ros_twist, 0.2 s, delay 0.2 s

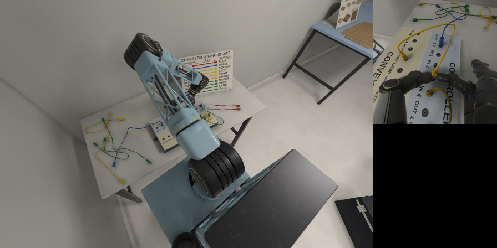R 542 -171 80, -6 73 -68, 100 7 0, 7, tips 0 -17 157, 30 94 177, 0 13 161, -30 94 177. Base. Head -37 58. Camera -5 162 971, 43 -32 -85, -60 -80 0

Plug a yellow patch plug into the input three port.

twist: {linear: {x: 0.001, y: 0.000, z: -0.014}, angular: {x: 0.00, y: 0.00, z: 0.00}}
gripper: {position: 0.000}
thumb: {thumb_x: 0.000, thumb_y: 0.000, thumb_z: 0.000}
index: {index_x: 0.000, index_y: 0.000, index_z: 0.000}
middle: {middle_x: 0.000, middle_y: 0.000, middle_z: 0.000}
ring: {ring_x: 0.000, ring_y: 0.000, ring_z: 0.000}
cmd_vel: {linear: {x: 0.000, y: 0.000}, angular: {z: 0.00}}
head: {pan: 0.00, tilt: 0.00}
